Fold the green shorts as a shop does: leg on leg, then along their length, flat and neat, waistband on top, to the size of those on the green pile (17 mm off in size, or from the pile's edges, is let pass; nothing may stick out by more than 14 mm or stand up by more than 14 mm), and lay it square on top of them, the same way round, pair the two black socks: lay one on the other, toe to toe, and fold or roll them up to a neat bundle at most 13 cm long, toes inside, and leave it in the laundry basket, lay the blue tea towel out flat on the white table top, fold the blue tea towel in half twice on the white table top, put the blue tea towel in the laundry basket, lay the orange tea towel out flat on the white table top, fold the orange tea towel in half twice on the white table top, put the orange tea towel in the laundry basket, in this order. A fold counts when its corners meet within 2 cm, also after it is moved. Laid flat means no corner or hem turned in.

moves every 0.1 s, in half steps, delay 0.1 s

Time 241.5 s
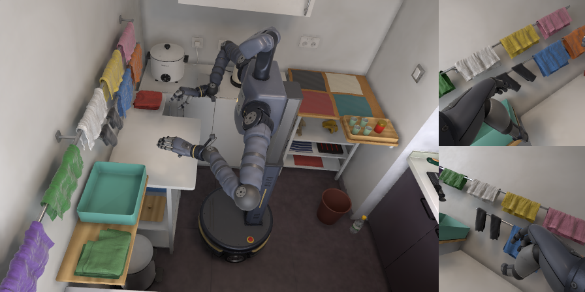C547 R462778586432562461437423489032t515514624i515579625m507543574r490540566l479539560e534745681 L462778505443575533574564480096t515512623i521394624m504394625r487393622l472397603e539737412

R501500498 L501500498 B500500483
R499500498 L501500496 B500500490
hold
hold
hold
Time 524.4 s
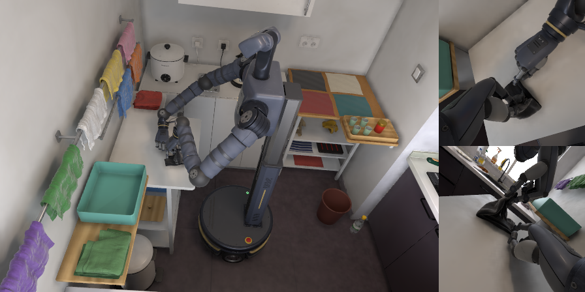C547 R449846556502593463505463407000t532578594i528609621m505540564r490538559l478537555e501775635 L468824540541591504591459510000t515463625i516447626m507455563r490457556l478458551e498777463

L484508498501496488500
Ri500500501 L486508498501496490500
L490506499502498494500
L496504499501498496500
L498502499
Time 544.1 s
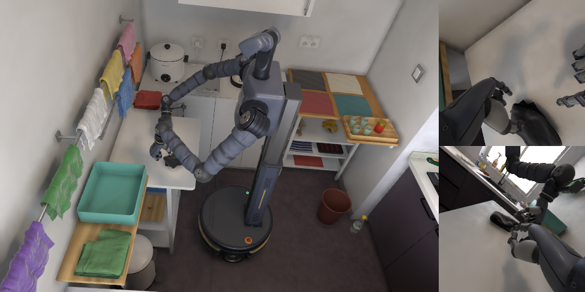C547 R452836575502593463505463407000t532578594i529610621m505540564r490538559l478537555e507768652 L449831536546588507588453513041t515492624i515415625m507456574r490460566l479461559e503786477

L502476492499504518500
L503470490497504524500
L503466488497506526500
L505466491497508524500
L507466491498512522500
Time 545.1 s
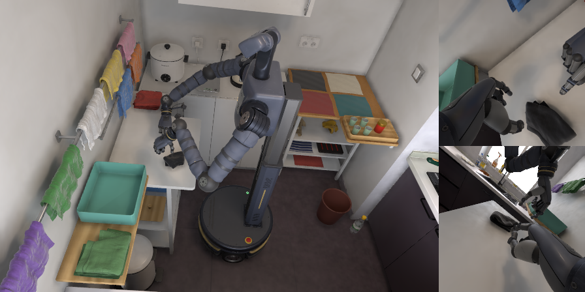C547 R452836575502593463505463407000t532578594i529610621m505540564r490538559l478537555e507768652 L451815532512599500599488499041t515492624i515415625m507456574r490460566l479461559e508785463

hold
hold
hold
Lt500501500i500497500m500500501
Lt500512500i501485497m499496512r499500505l500501502
Lt499527496i503471492m497473535r498492526l500500516
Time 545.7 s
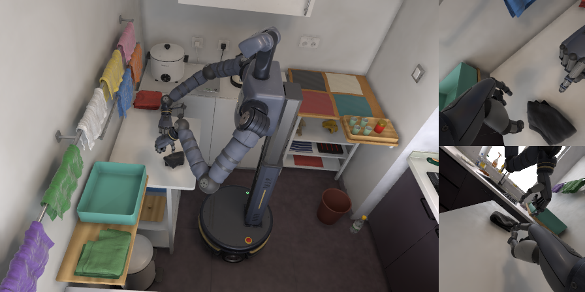C547 R452836575502593463505463407000t532578594i529610621m505540564r490538559l478537555e507768652 L452814531509600500600491497042t515492624i515414625m507456574r490460566l479461559e509785461

Lt500536488i505465486m497436538r496456547l497481540
Lt501531483i505471485m499422520r494418534l492439538
Lt500519485m500444500r499422510l488418508
Lt499508492r501458494l494438487
Lt500503497m500490495r503485493l499471480
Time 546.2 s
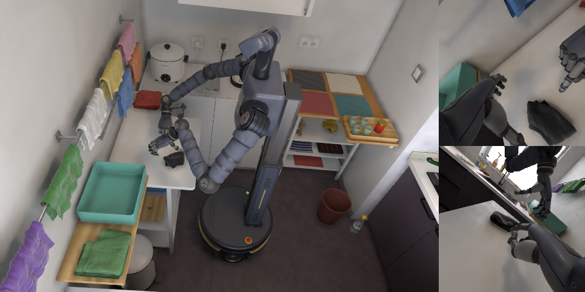C547 R452836575502593463505463407000t532578594i529610621m505540564r490538559l478537555e507768652 L452814531509600500600491497096t515532612i520374610m504386615r485400616l473422606e509785461

Lr501492495l501491490
L502498501500504500500t501493506i500509507m500507507r500505506l503505505
R501498502 L504498501499510502500t500488510i500512510m500511510r500510509l502507507
R501494504 L506500502501516502500t500489509i500511509m500511509
R500492506 L509500505501524502500t500492505i500505504l500504503
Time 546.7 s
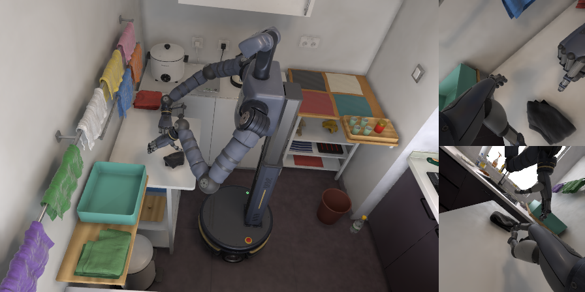C547 R452836575502593463505463407000t532578594i529610621m505540564r490538559l478537555e507768652 L453814531509600499599491493096t515531612i521378613m504378615r488378612l472382591e509785460

R500490508 L512500503501530502500t500499500i500501500m500501500e502484469
R501490511 L511500505503534503500t500496501i500505502m500503500
R501490511 L512500503503534505500t500502499i500501501m500501500
R501488511 L513500506501534504500t500499501
R501488511499500502500 L513500506501534502500t500495502i500503501m500502501
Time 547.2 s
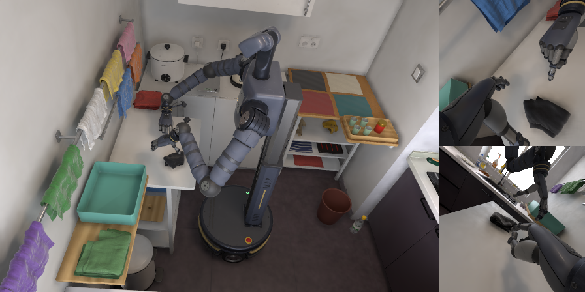C547 R452834578502593463505463407000t532578594i529610621m505540564r490538559l478537555e508766654 L455814532505600499594495467096t515522617i521385618m504384619r488382615l472389597e511781453

R501488513 L513500506503534503500t499500500i500500499m500499500
R501488513 L513500506503534503500t500501499i500499499m500499500
R499486512 L513500504503534503500
R501488513 L512500503501534504500t500501500
R501488513 L511500505501534504500
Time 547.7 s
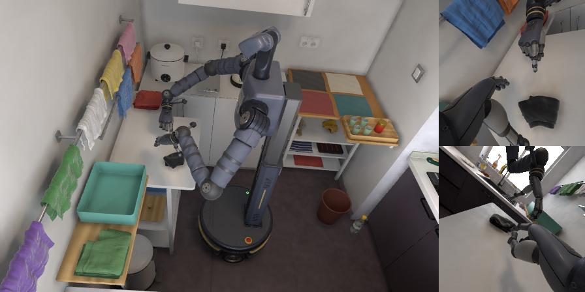C547 R452830581501593462505462407000t532578594i529610621m505540564r490538559l478537555e509764657 L459814534502600500579498439096t515522617i521384618m504383619r488382615l472389597e511777447

R501488513498504499500 L511502505501532502500
R500486515498508499500 L513504506502532501500
R502486517498510499500 L515510506501534498500
R500484516498510501500 L514514508500534500500
R498484516496510501500 L514520508500534500500
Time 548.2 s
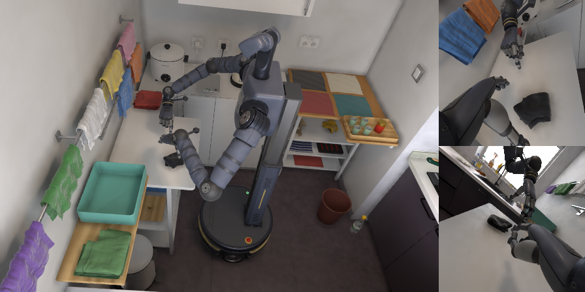C547 R452827585500592461500461408000t532578594i529610621m505540564r490538559l478537555e512762661 L462815535500600500556500417096t515523617i521384618m504383619r488382615l472389597e510773444

R497482518496510499500 L515524506500534500500
R500484516496510499500 L513526506500534500500
R500484516498512499500 L511528505501534498500
R500486515498510501500 L505530504501530498500
R500486515498508501500 L502532501500520500500
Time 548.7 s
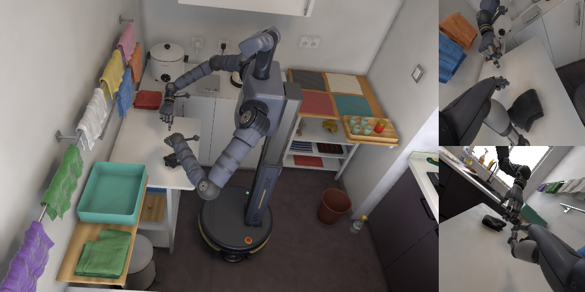C547 R451822589496591459491459409000t532578594i529610621m505540564r490538559l478537555e516760666 L465822537500600500527500404096t515523617i521384618m504383619r488382615l472389597e508771444

R501488511498508499500 L502536501500510500500
R501490511500508500500 L502540501
R502492509500506500500 L500538500
R500494506 L500532500
R499494504500502500500 L500520500
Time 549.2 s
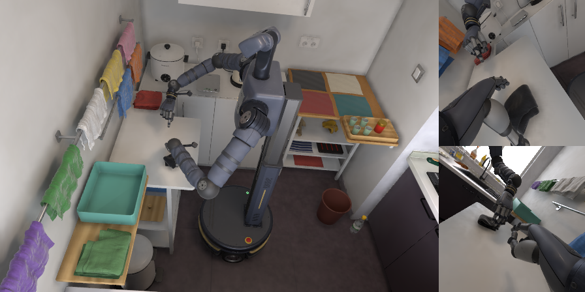C547 R451819592493591458485458411000t532578594i529610621m505540564r490538559l478537555e520758669 L466831538500600500518500402096t515523617i521384618m504383619r488382615l472389597e508773446

hold
L501502498
hold
hold
hold
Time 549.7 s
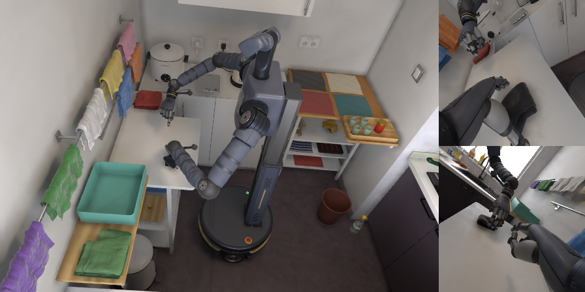C547 R451819593492591459484458411000t532578594i529610621m505540564r490538559l478537555e520758670 L466834537500600500518500402096t515523617i521384618m504383619r488382615l472389597e508774447

L499502502
L498506501
L496512499500502500500
L496516499
L496518499
L496518501
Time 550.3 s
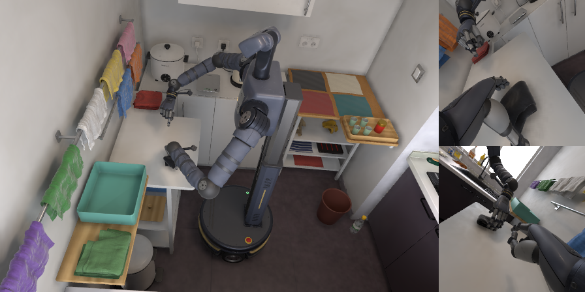C547 R451819593492591459484458411000t532578594i529610621m505540564r490538559l478537555e520758670 L465836537500600500517500401096t515523617i521384618m504383619r488382615l472389597e508775447

L496514501
L498508501501500502500
L498504499
L501502498500500500500
hold
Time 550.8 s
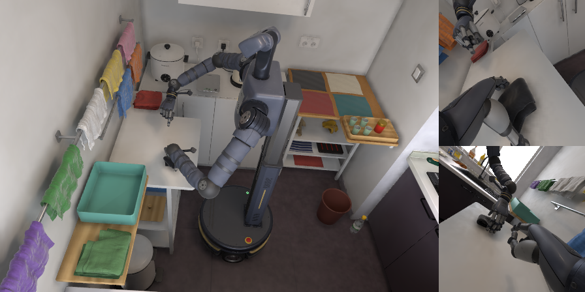C547 R451819593492591458484458411000t532578594i529610621m505540564r490538559l478537555e520758669 L464839538499600500517500401096t515523617i521384618m504383619r488382615l472389597e509776448

L500500500
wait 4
L500502500
hold
hold
hold
Lt500491505i500507505m500508505r500509505l500513508
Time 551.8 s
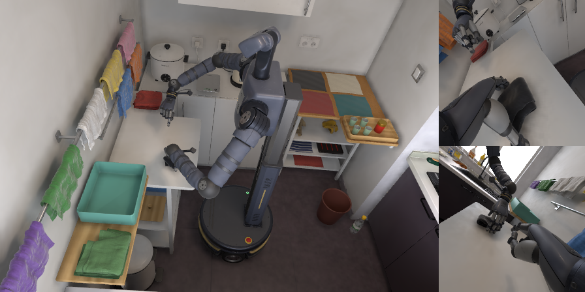C547 R451819593492591458484458411000t532578594i529610621m505540564r490538559l478537555e520758669 L464840537500600500517500401096t515523617i521384618m504383619r488382615l472389597e509776449

Lt500487506i500510506m500512506r500513506l500515509
Lt500487506i500512506m500512505r500513505l500512507
L500498500t500486503i500513504m500512502r500511502l500509504
Li500510502m500511500r500512501l500512502
Li500509501m500512500r500512500l500511502
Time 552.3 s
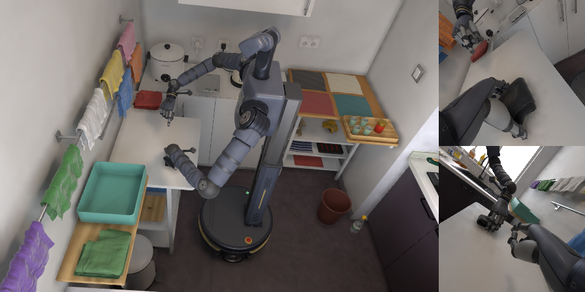C547 R451819593492591459484458411000t532578594i529610621m505540564r490538559l478537555e520758669 L464840537500600500517500401096t515508624i521397625m504397625r488397621l473406607e509776449

Lt500491500i500512500m500512500r500512500l500505500
Lt500489500i500511500m500513501r500512500l500504500
Lt500489500i500511500m500512500r499512500
Lt500490500i500511500m500506500r499505500
Lt500491500i500505500m500505500r500505500
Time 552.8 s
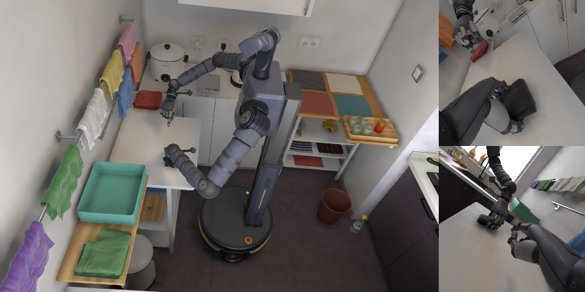C547 R451819593492591459484458411000t532578594i529610621m505540564r490538559l478537555e520758669 L464840537500600500517500401059t515491625i521416626m504419625r487419622l473420609e508776449

Lt500497500i500505500m500503500
Lt500497500i500502500
L500502500i500503500r500506500l500505500
Lt501492499i500505499m500502499r500506500l500506500
Lt501488498i500507499m500504499r500505500
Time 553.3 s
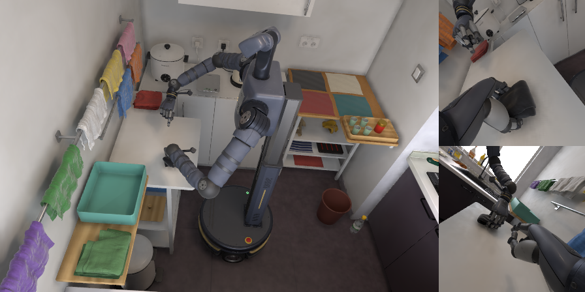C547 R451819593492591459484458411000t532578594i529610621m505540564r490538559l478537555e520758669 L464840537500600500517500401048t515486625i521423626m504422625r488425622l473423609e508776449

Lr500503500l500503500
L502502501t500496500m500503500r500503500l500503500
Lm500503500r500504500l500504500
Lt500502501r500504500
Lm500502501r500503500l500503500
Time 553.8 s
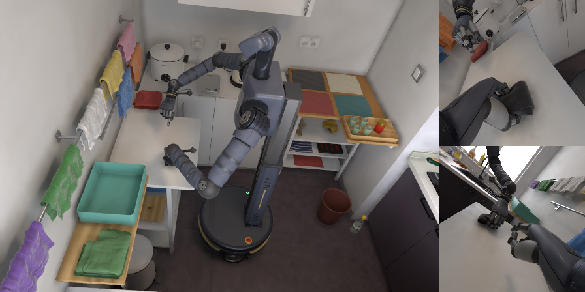C547 R451819593492591458484458411000t532578594i529610621m505540564r490538559l478537555e520758669 L464840538500600500517500401032t515475624i521429625m504427624r488431622l473429609e509776449

Li500501501r500502500
Lt500503500r500502500l500502500
Lt500502500m500501500r500502500l500502500
Li500501500m500501500r500502500l500502500
hold
hold
L501500498
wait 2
L500502500
hold
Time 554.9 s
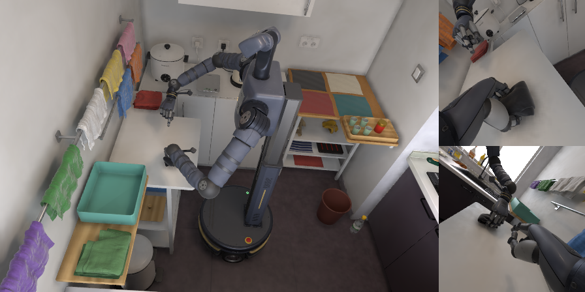C547 R451819593492591458484458411000t532578594i529610621m505540564r490538559l478537555e520758669 L464840537500600500517500401033t515478624i521430625m504429625r488435622l472433609e509776448

hold
L500500500
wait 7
Lt500501501i500499500m500499500r500496500l500497500
Li500498500m500498500r500493500l500493500
Lr500493500l500492500
Li500498500
Lt500501500
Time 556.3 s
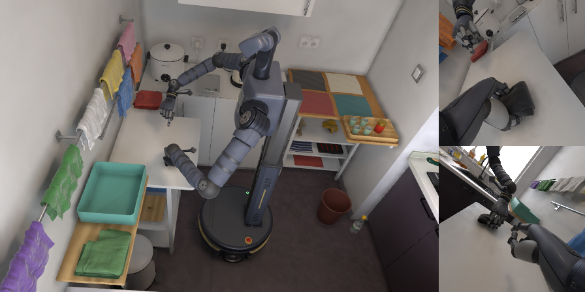C547 R451819593492591459484458411000t532578594i529610621m505540564r490538559l478537555e520758669 L464840538500600500517500401036t515478625i521428625m504428625r488428622l472426610e509776448

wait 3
L500496500
L499492498
L499486498
L499482498
L501480498
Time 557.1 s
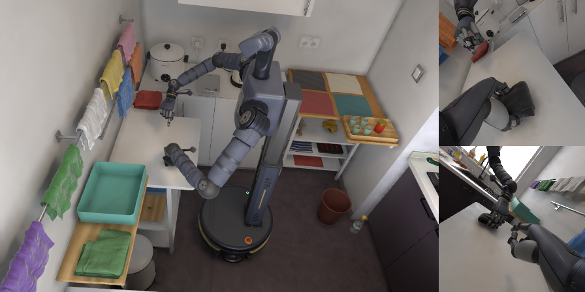C547 R451819593492591459484458411000t532578594i529610621m505540564r490538559l478537555e520758669 L464838537500600500517500401037t515479625i521427625m504428625r488427622l472425609e508775448

L501478498
L499478498
L499480498
L501480498
L501480498
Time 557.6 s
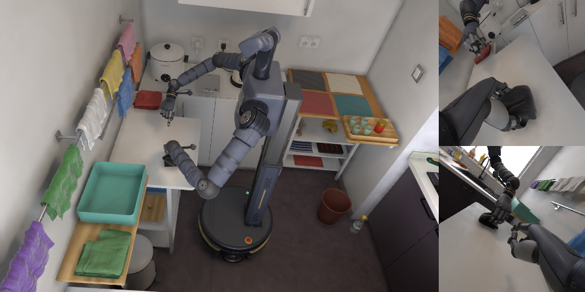C547 R451819593492591458484458411000t532578594i529610621m505540564r490538559l478537555e520758669 L464832537500600500517500401037t515479625i521427625m504428625r488427622l472425609e508774446

L498484499
L498490499
L500494500
hold
hold
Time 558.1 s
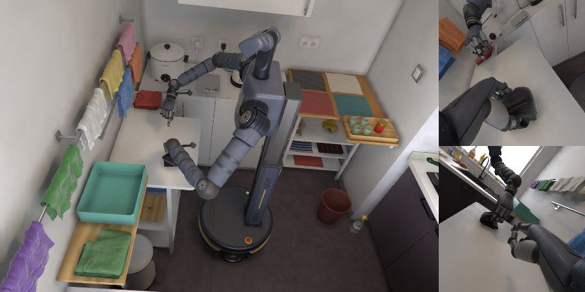C547 R451819593492591458484458411000t532578594i529610621m505540564r490538559l478537555e520758669 L464829536500600500517500401037t515479625i521427625m504428625r488427622l472425609e507772446

hold
L500504500
L500508500
L501512502
L501514502
L501514502
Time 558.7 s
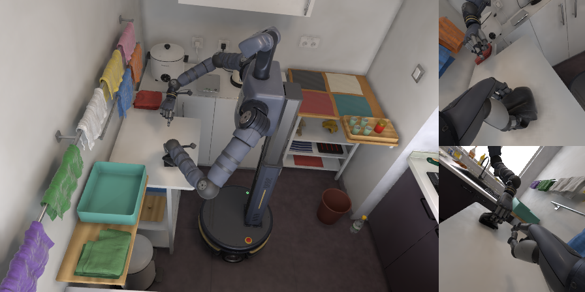C547 R451819593492591459484458411000t532578594i529610621m505540564r490538559l478537555e520758669 L464831537500600500517500401037t515479625i521427625m504428625r488427622l472425609e507773446

L502516501
L502518501
L502518501
L501516502
L501514502498498499500
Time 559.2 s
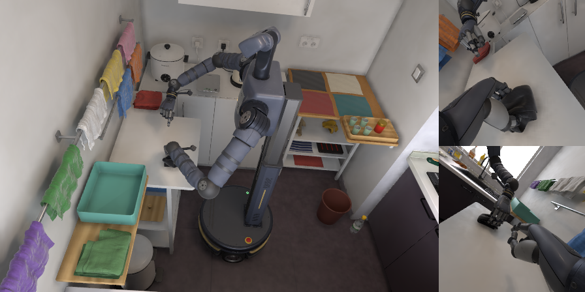C547 R451819593492591459484458411000t532578594i529610621m505540564r490538559l478537555e520758670 L464835537500600500517500401037t515479625i521427625m504428625r488427622l472425609e508775447

L502512501
L502508501500500500500
L500504500
hold
hold
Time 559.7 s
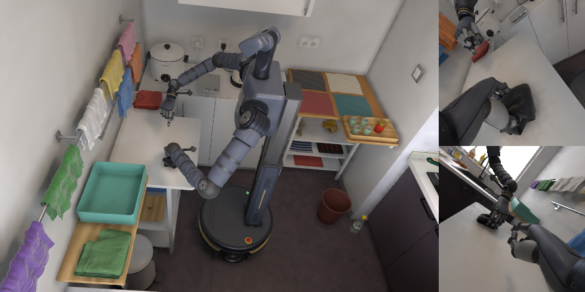C547 R451819593492591459484458411000t532578594i529610621m505540564r490538559l478537555e520758670 L464838537500600500518500402037t515479625i521427625m504428625r488427622l472425609e508776448

hold
Lt500504500i500496500m500495500r500495500l500496500
L499498502t500513500i500487500m500487500r500488500l500487500
L499496502t500520500i500480500m500482500r500484501l501484499
Lt500525500i500476500m500479501r500479500l500483495
L500496500t500525496i500476496m500475498r500473497l500481491
L500496500t500517495i500482494m500481497r500482497l500484492
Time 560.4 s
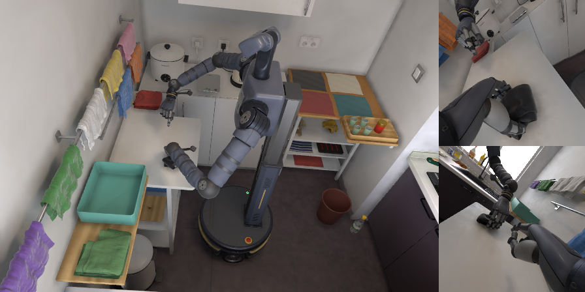C547 R451819593492591459484458411000t532578594i529610621m505540564r490538559l478537555e520758669 L464837538500600500518500402086t515504625i521401626m504405626r488405623l473406608e508775448

Lt500512495i500489495m500486495r500486496
hold
Ll499496497
Lm500499500
hold
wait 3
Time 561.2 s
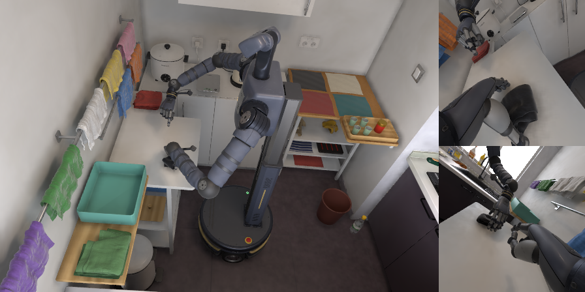C547 R451819593492591459484458411000t532578594i529610621m505540564r490538559l478537555e520758669 L464837538500600500518500402096t515520619i521387620m504387622r487387618l473393600e508775448

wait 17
L500492500500498500500t500505497i500492494m500492494r500493495l499489491
L500482500500496500500t501508495
L500472500500494500500t499507496r500493495
L500466500502492501500t498503498
L500466500502492501500t500501499
L501470498500492500500
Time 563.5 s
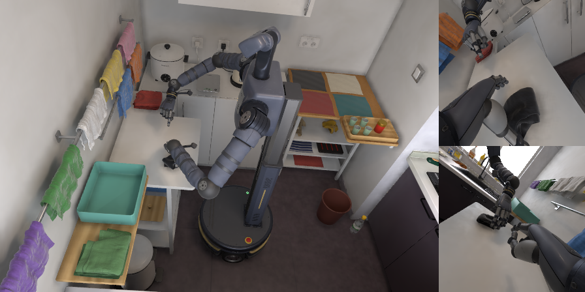C547 R451819593492591458484458411000t532578594i529610621m505540564r490538559l478537555e520758669 L464831538500600500522500402096t514527615i521379614m504379616r487378612l472382591e508774447

L500476500500488500500
L498484499500482500500
L498488499500476500500
L498492499500470500500
L499494502500466500500
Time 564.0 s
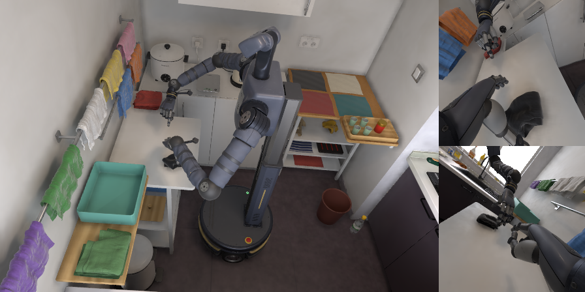C547 R451819593492591458484458411000t532578594i529610621m505540564r490538559l478537555e520758669 L464826537500600500533501406096t515527614i521379614m504379616r487378612l472382591e510774445

L499494502500464500500
L498494501500466500500
L498496501500466500500
L498496501500466500500
L498498499500466500500
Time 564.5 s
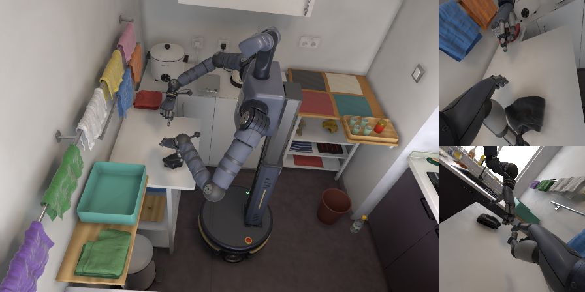C547 R451819593492591458484458411000t532578594i529610621m505540564r490538559l478537555e520758669 L463824538500600501563501422096t515527614i521379614m504379616r487378612l472382591e515779447

L498498499500466500500
L498500499498466499500
L499502502498466499500
L498502501500466500500
L498502501499466502500e510520525
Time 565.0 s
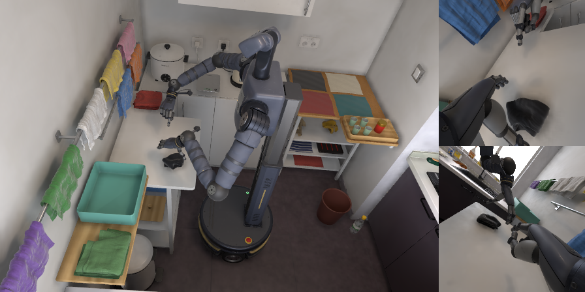C547 R451819593492591459484458411000t532578594i529610621m505540564r490538559l478537555e520758669 L463824538500600500584500446096t515527614i521379614m504379616r487378612l472382591e519786453

L500504500500466500500
L498506499500466500500
L498508499498466499500
L499510502498466499500
L499510502500468500500
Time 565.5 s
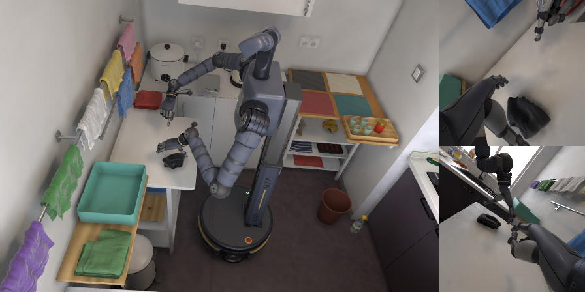C547 R451819593492591459484458411000t532578594i529610621m505540564r490538559l478537555e520758670 L462825538500600500597500476096t515527614i521379614m504379616r487378612l472382591e523792460

L500512500500472500500
L499514498499478502500
L500522500499486502500
L500530500498492499500
L500534500500494500500
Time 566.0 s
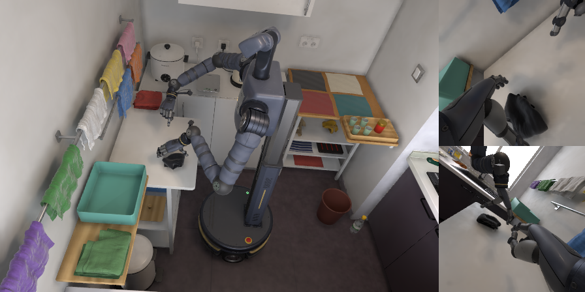C547 R451819593492591459484458411000t532578594i529610621m505540564r490538559l478537555e520758670 L462829538499600500600501499096t515527614i521379614m504379616r487378612l472382591e526796467

L500536500500494500500
L502534501500496500500
L500530500500498500500
L501524498500498500500
L500516500
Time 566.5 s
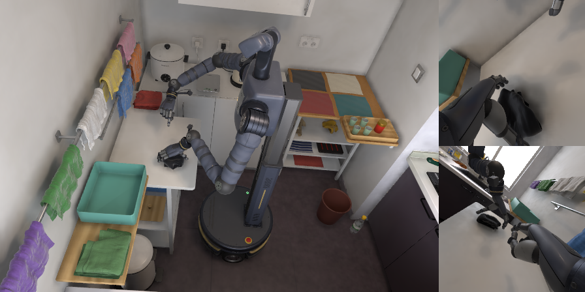C547 R451819593492591459484458411000t532578594i529610621m505540564r490538559l478537555e520758670 L462838538500600500600500503096t515527614i521379614m504379616r487378612l472382591e529797469

hold
hold
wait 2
L500500500
L500502500
hold
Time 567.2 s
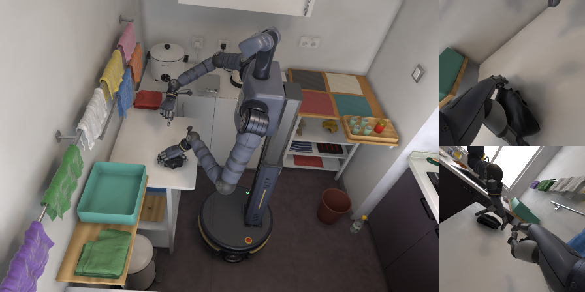C547 R451819593492591459484458411000t532578594i529610621m505540564r490538559l478537555e520758670 L462840538500600500600500504096t515527614i521379614m504379616r487378612l472382591e529797470

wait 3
L500502500
hold
hold
Lt500499500r500501501l500501501
Lt500493504i500508506m500509506r500510506l500509508
Lt500488508i500511508m500512508r500513508l500511509
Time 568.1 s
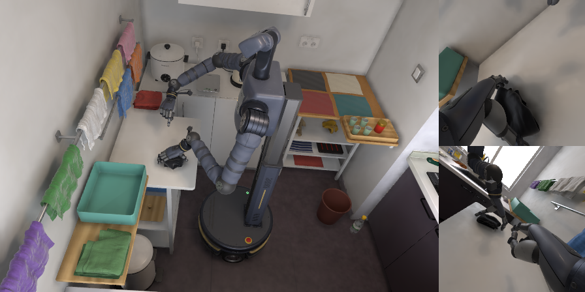C547 R451819593492591458484458411000t532578594i529610621m505540564r490538559l478537555e520758670 L462841538500600500600500504096t515527614i521379614m504379616r487378612l472382591e529797470

Li500512508m500512508r500512507l500511508
Li500514506m500512504r500511504l501510506
Lt500494503i500515504m500514503r500511502l501510506
Lt500487503i500512502m500513502r500511501l500506504
Lt500487502i500510500m500510501r500513500l500504502
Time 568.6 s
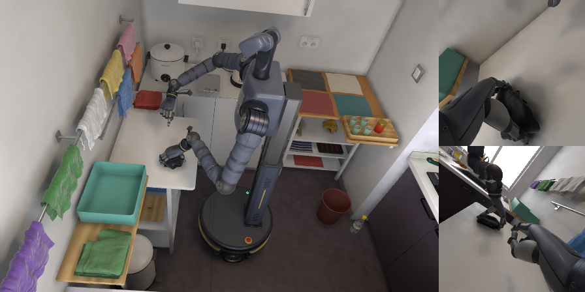C547 R451819593492591459484458411000t532578594i529610621m505540564r490538559l478537555e520758670 L461840538499600500600501504096t515514622i521399625m504393624r488397621l472399604e529797470

Lt500490501i500511500m500514501r500512500l500507503
Lt500487500i500510500m500513501r500511500l500510503
L502506499t500487500i500505500m500513500r500505500l500506502
L502506499t500497500i500501500m500501500
Lt500490501i500506500m500503500r500503500l500501499
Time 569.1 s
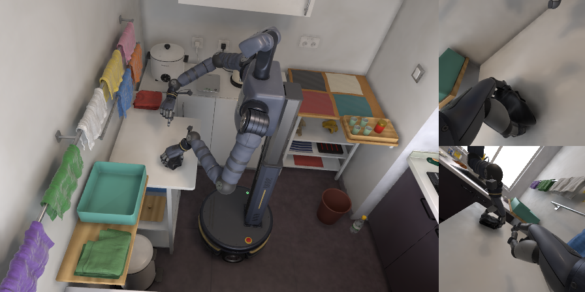C547 R451818593492591458484458411000t532578594i529610621m505540564r490538559l478537555e520758670 L462840538499600500600501504072t515498624i521414625m504408625r488414622l473414610e529797470

Lt500482500i500512499m500504500r500504500l499501499
L501504498t501477499i500513499m500506500l499500499
Lt501479498i500510499m500506500r500503500l499500498
Lt501484498i500508500m500508500r500507500l499504498
L499504498t500494499i500506500m500508500r500510500l499508498
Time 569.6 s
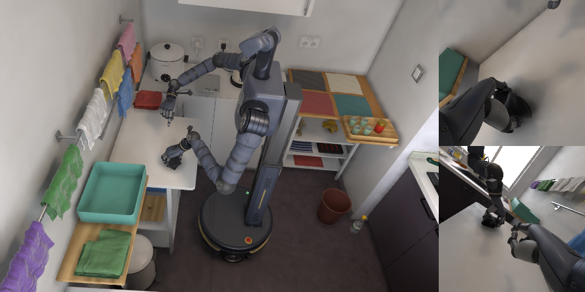C547 R451818593492591458484458411000t532578594i529610621m505540564r490538559l478537555e520758670 L462840538500600500600500504044t516479624i521426625m504414625r488418622l473418611e529797470

R500500500 Lt499500500i500505500m500508500r500510500l500508499
L502502499t499502501m500506500r500508500l500506500
Lt500502501r500506500l500504500
Lt500502500m500503500r500504500l500504500
Lt500503500r500504500
